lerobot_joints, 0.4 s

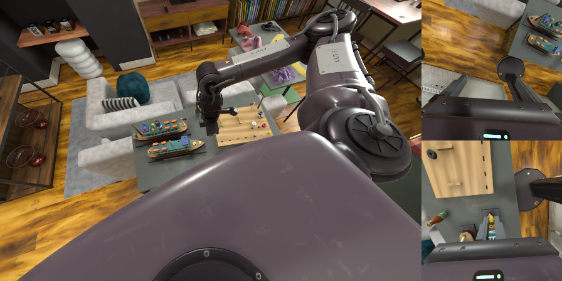R joints 89 52 -108 121 -74 -10 89, 371 -192 180, 0 0 -100, -93 36 0, 12. L joints 11 139 4 118 -78 50 120, 348 383 499, 0 0 -100, 0 -100 0, 110. Torso joints 872. Base. Head -31 65. Camera 107 -32 743, 36 -22 -90, -52 -85 0
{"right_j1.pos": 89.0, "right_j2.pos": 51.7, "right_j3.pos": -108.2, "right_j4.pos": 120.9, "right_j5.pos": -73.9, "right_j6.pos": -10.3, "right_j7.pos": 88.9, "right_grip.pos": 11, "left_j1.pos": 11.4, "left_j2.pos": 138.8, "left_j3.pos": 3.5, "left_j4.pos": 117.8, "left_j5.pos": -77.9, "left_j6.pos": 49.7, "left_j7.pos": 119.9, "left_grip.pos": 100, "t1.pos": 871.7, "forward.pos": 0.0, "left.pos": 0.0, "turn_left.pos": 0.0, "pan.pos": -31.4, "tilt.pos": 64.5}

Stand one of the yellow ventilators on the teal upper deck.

{"right_j1.pos": 91.6, "right_j2.pos": 29.6, "right_j3.pos": -108.8, "right_j4.pos": 109.2, "right_j5.pos": -72.6, "right_j6.pos": -4.6, "right_j7.pos": 99.3, "right_grip.pos": 0, "left_j1.pos": 11.6, "left_j2.pos": 138.7, "left_j3.pos": 3.4, "left_j4.pos": 118.0, "left_j5.pos": -77.9, "left_j6.pos": 49.6, "left_j7.pos": 120.0, "left_grip.pos": 100, "t1.pos": 873.2, "forward.pos": 0.0, "left.pos": 0.0, "turn_left.pos": 0.0, "pan.pos": -31.4, "tilt.pos": 64.5}
